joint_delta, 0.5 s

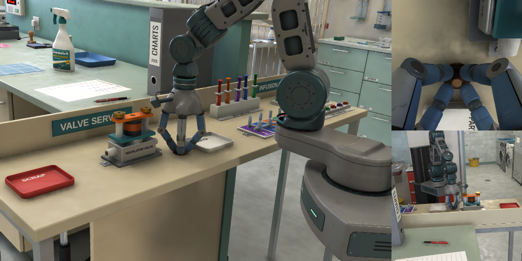R joints 45 -24 10 128 0 43 69, 458 -224 23, 0 0 -100, 0 -100 0, 20, tips 0 -19 158, 19 0 157, 0 19 158, -19 0 157. Torso joints 588. Base. Camera 437 852 439, -1 -94 -33, -100 -1 6

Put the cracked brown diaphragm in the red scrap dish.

R500500501501500498500480t500509497i488500496m500488496r512500496 B500500500
